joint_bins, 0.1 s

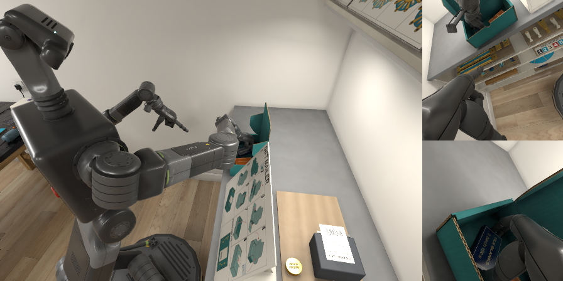R joints 70 5 -95 47 39 -66 77, 630 -87 839, -5 -13 -99, 95 -32 0, 73, tips 15 3 124, 24 90 125, 6 91 125, -10 43 56, -22 42 51. L joints 24 37 -21 121 50 -100 1, 380 209 952, -19 15 -97, -75 61 24, 94, tips 15 17 121, 27 -144 96, 5 -40 64, -10 -38 58, -21 -38 55. Torso joints 370. Base. Camera -47 -593 1606, 51 57 -64, 72 -69 -4

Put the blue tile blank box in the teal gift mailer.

128 128 128 128 128 128 128 157 127 123 128 128 131 128 128 130 128 128 128 128 128 128 128 128 128 128 128 128 128 128 250 128 128 128 128 128 128 128 128 128 128 128 128 128 128 128 128 128 128 128
